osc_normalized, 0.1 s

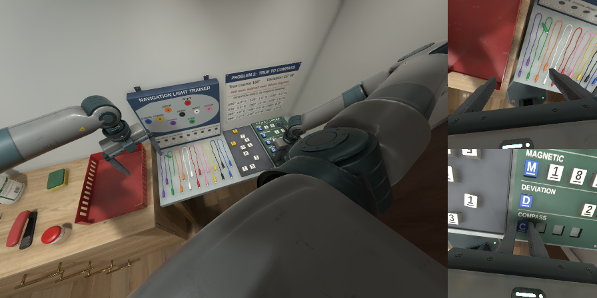R 233 -589 30, 1 -1 -100, -42 -91 0, 25. L 559 -21 222, 0 0 -100, 0 -100 0, 128. Base. Camera 108 -52 749, 43 -39 -81, -67 -74 0

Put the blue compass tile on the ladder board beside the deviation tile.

[0.001, -0.001, 0.003, 0.000, 0.000, 0.000, 0.46, 0.000, 0.000, 0.000, 0.000, 0.000, 0.000, -1.00, 0.000, 0.000, 0.000]
